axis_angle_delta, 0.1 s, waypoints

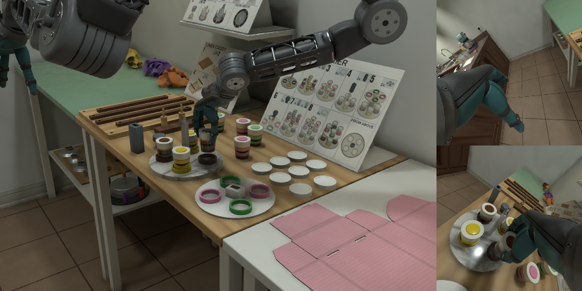R 342 -203 94, -1 0 -100, 91 -42 0, 40, tips 15 18 124, 24 72 125, 6 73 125, -11 42 56. L 632 148 282, 0 0 -100, -100 0 0, 96, tips 15 12 123, 21 -106 124, 4 -106 125, -13 -107 122. Base. Camera -246 750 551, 46 -79 -40, -87 -50 -1

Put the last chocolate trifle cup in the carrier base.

right position: 0.0 0.0 -0.6; rotation: 0.75 0.50 -0.44 0.2; gripper: 2.5; thumb: 0.2 2.2 -0.5; index: -0.1 -1.1 -0.3; middle: 0.0 -1.2 -0.4; ring: 0.0 0.0 0.0
base: 0.0 0.0 0.0
